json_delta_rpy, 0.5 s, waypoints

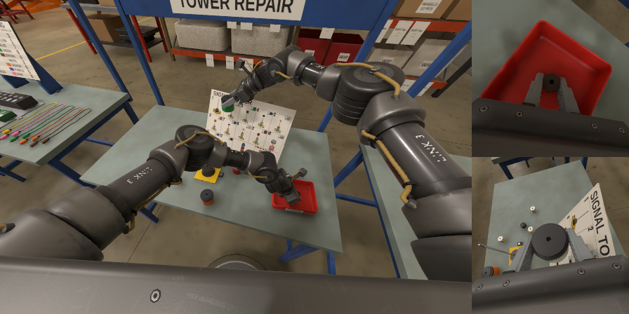R 730 69 289, 17 75 -64, 97 -22 1, 55. L 440 -247 23, 15 -58 -80, -97 -26 0, 25. Base. Camera 126 3 665, 62 3 -78, 5 -100 0

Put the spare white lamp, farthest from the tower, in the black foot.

{"right": {"position": {"x": 0.1, "y": 0.0, "z": 0.1}, "grip": 0.41}, "left": {"position": {"x": 0.1, "y": 0.6, "z": -1.2}, "rotation": {"roll": 0.3, "pitch": 0.0, "yaw": 0.2}, "grip": 0.46}, "base": {"forward": -0.1, "left": 0.0, "turn_left": 0.0}}
